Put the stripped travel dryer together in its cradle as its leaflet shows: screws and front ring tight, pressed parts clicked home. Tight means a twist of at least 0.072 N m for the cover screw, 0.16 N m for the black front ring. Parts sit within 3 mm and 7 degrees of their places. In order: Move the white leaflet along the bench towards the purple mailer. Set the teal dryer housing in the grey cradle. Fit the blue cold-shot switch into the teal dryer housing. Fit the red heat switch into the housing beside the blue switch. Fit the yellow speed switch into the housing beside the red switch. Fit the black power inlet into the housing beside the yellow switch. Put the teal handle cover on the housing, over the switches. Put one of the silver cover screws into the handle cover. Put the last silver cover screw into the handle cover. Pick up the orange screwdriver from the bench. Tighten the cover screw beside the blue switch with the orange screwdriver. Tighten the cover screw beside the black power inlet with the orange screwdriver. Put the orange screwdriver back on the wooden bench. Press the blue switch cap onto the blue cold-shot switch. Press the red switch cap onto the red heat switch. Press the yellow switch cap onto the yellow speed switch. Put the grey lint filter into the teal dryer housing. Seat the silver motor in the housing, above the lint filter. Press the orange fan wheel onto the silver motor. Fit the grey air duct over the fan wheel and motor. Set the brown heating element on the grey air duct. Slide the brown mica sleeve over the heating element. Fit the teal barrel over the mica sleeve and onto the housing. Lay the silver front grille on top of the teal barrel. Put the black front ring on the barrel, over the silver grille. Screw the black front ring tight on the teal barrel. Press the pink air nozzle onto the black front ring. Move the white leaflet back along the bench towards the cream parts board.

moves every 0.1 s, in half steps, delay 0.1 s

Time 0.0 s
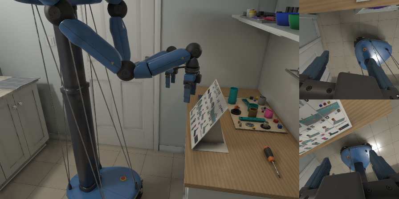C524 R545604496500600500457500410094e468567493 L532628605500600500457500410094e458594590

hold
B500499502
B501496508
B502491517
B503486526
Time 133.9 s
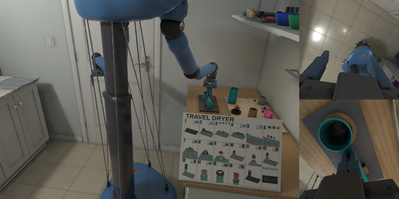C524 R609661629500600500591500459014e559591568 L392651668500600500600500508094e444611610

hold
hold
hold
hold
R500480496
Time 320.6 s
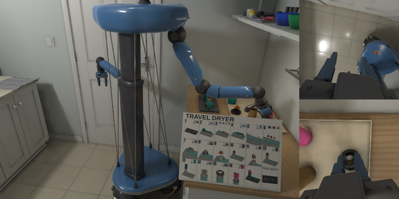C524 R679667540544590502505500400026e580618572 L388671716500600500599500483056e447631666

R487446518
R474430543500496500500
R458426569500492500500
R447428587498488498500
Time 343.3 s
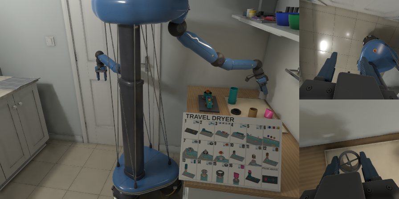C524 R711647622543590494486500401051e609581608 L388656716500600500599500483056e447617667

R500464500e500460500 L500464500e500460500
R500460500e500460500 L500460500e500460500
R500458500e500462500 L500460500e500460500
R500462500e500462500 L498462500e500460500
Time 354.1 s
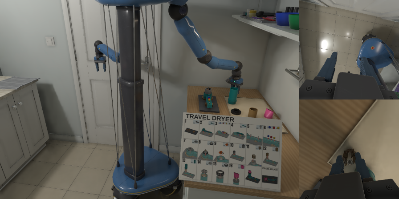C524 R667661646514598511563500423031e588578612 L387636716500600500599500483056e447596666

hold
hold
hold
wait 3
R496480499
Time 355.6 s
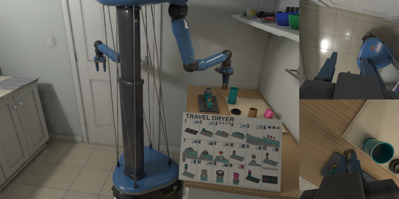C524 R638637645515598511559500419013e557594602 L387636716500600500599500483056e447596666

R395466497500506502500
R410482497500504502500
R432498498
R458512500500502502500
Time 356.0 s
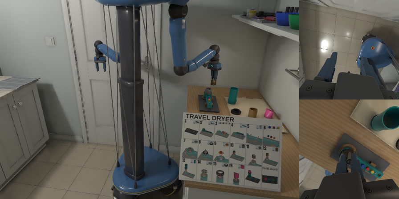C524 R617631645515598510556500417013e544596596 L387636716500600500599500483056e447596666

R480518501
R492514499
R498506500
hold
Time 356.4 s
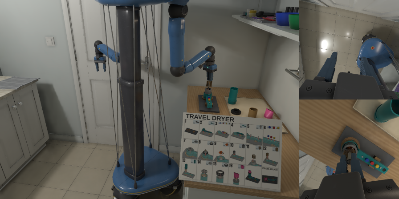C524 R613633645514598510555500417013e541596594 L387636716500600500599500483056e447596666

hold
R500500500
R500504500
R502504500
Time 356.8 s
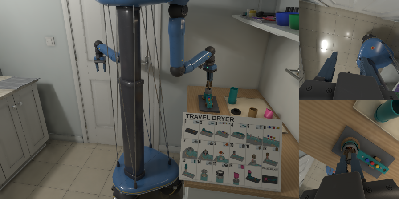C524 R613634645514598510555500417013e541596594 L387636716500600500599500483056e447596666

R502504500
R500506500
R498506500
R500504500
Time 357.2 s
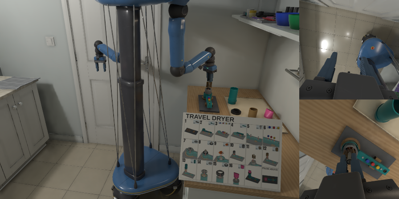C524 R613635645514598510555500417013e541596594 L387636716500600500599500483056e447596666

hold
hold
R498506500
R498512500
R500512500
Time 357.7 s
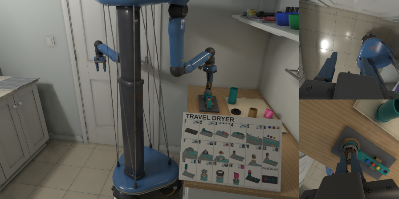C524 R613637645514598510555500417013e541596594 L387636716500600500599500483056e447596666

R500508500500500500510
R498502498500500500508
R498500498
R500500500
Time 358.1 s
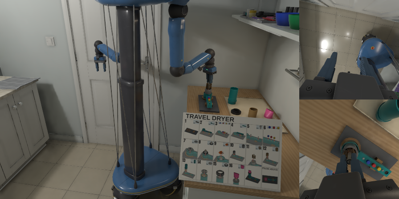C524 R613638645514598510555500417014e541596594 L387636716500600500599500483056e447596666

hold
hold
hold
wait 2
R500480500
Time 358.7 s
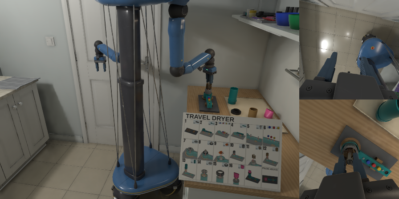C524 R613638645514598510555500417021e541596594 L387636716500600500599500483056e447596666

R503460496
R512456488500502500500
R522464473500506500500
R542482450500510500500
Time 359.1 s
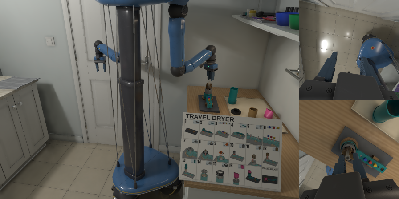C524 R614630643515598510554500416021e542596595 L387636716500600500599500483056e447596666

R559500426500516500540
R572510409500524500540
R579514402500530500540
R581520401498536500540
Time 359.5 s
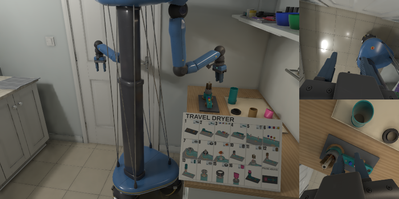C524 R628630626515598508541501409034e546596595 L387636716500600500599500483056e447596666

R581526401498538500527
R579530400498538500500
R579534402498538498500
R577540402498536498500
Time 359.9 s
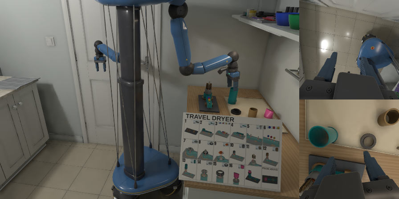C524 R648637602517599503511501401068e560594593 L387636716500600500599500483056e447596666

R575544404498534500500
R574546408498530500500
R569546413498526498500
R557542428498518498500
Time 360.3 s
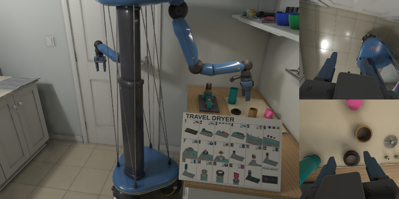C524 R662646584516599499490500400068e571590590 L387636716500600500599500483056e447596666

R544536446500512498500
R529528466500508498500
R515520480
R505510493
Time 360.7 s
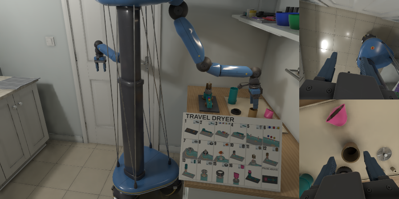C524 R671654573517599498482501402068e582584585 L388636716500600500599500483056e447596666

R502504498
R502500500
hold
R500502500
R502514500
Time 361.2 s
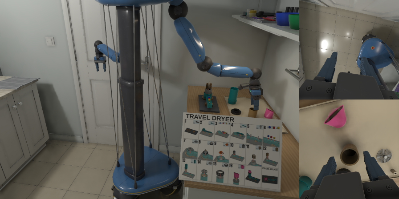C524 R671655572517598497482501402068e583584585 L387636716500600500599500483056e447596666

R504526501
R502532500
R500532500
R500522500
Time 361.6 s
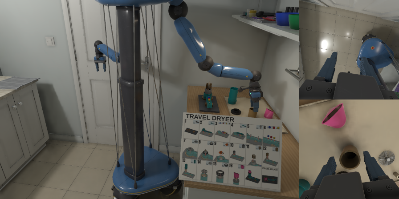C524 R672660572517598497482500402068e585583585 L387636716500600500599500483056e447596666

R500510500
R500504500
hold
hold
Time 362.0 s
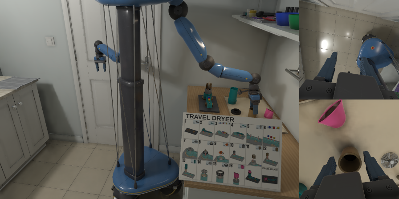C524 R672663572517598497482501402068e586582585 L387636716500600500599500483056e447596666

R500500500500500500460
R498500500500500502460
R500500500500500500460
hold
R498500500500500500460
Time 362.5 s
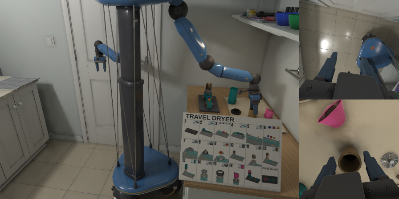C524 R672663573517598497482500402059e586582585 L387636716500600500599500483056e447596666

R498498500500500500460
R500498500500500500490
R500500500500500500490
R500500500500500500490
hold
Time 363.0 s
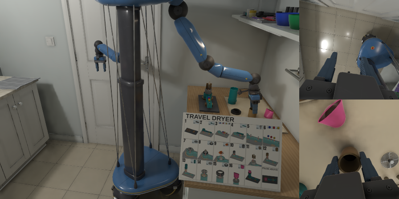C524 R671663572517598497482500402050e585582585 L387636716500600500599500483056e447596666

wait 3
R497478504
R490456511500498500500
R471444534500494500500
R449438559498488498500
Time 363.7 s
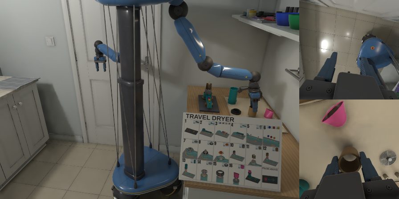C524 R671659573517598497482500402050e583584586 L388636716500600500599500483056e447596666

R436432576499480496500 L498500500
R429432585501474496500
R424436588501470496500
R424438590501466496500
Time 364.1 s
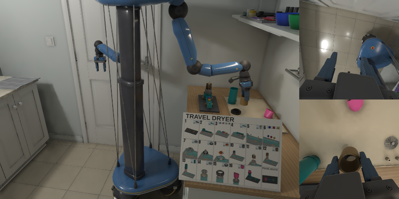C524 R656642591521598500499500400050e561593592 L387636716500600500599500483056e447596666

R424442592501464496500
R424446594503462496500
R421450598503460494500
R419454597503460494500
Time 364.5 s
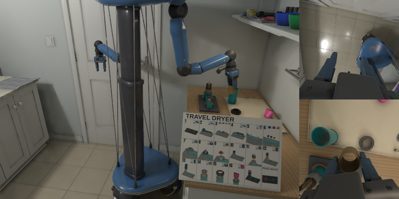C524 R639629612525597506526500404050e547596594 L387636716500600500599500483056e447596666

R417460599503462494500
R417466599505466497500
R424476590504472499500
R434488575502480498500
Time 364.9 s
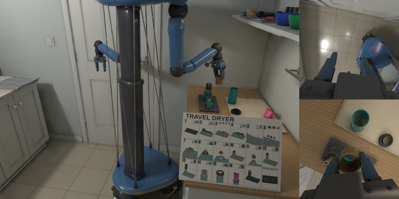C524 R621621633526596515551500414050e539596592 L387636716500600500599500483056e447596666

R453506556502486498500
R470522538
R485528520502496500500
R495528505
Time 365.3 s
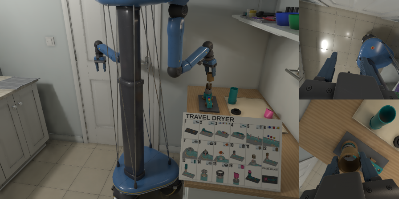C524 R612622643525595517558500418050e536596591 L387636716500600500599500483056e447596666

R498516500
hold
R500500500
hold
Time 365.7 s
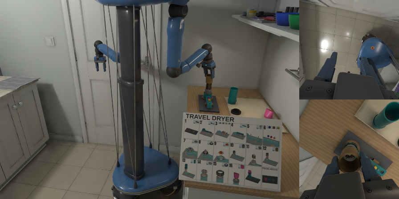C524 R611626644525595518559500419050e535596590 L387636716500600500599500483056e447596666

hold
R500504500
R500510500
R502510502
R504504503
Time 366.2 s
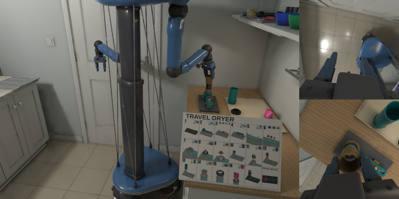C524 R611628644525595518558500419050e534596589 L387636716500600500599500483056e447596666

R502504502
R502506500500500502500
R504506503492500513500
R507506505485500522500
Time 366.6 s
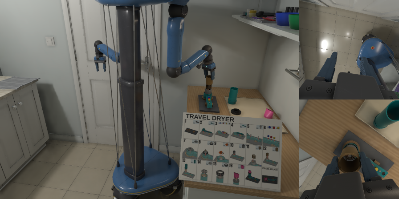C524 R612629644523596517559500419050e535596590 L387636716500600500599500483056e447596666

R507502505487500516500
R504500503495500507500
hold
hold
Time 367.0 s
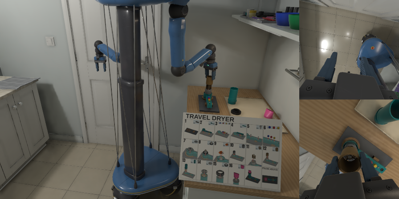C524 R613630645513599510558501419050e543596595 L388636716500600500599500483056e447596666

hold
hold
R500514498
R500530498
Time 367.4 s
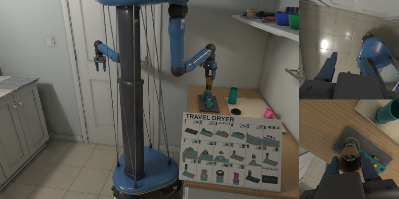C524 R613631645514599511558501419050e542596595 L387636716500600500599500483056e447596666

R498536500
R498532500
R500526498
R500520498
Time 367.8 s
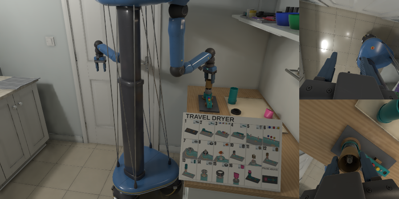C524 R613637645513599510558501419050e541596594 L387636716500600500599500483056e447596666

R498512498
R500506500500500500510
R500502500500500500508
hold
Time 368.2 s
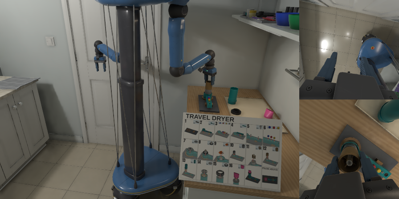C524 R613640645514598511558501419050e540596593 L387636716500600500599500483056e447596666

hold
hold
hold
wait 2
R500472500
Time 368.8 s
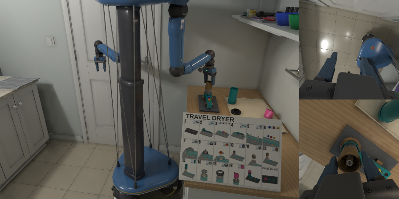C524 R612640645514598511558501419058e540596593 L387636716500600500599500483056e447596666

R502446498
R513444496500502498500
R528458490501504496516
R551476481505508495500
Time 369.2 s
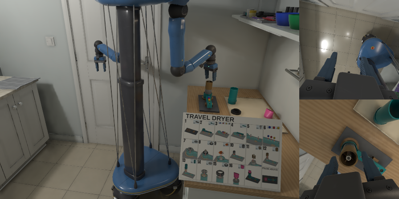C524 R615629644516598511557500418058e543596595 L387636716500600500599500483056e447596666

R574494475507512491500
R596506468508518485500
R607514461509522479500
R607520461509524477500
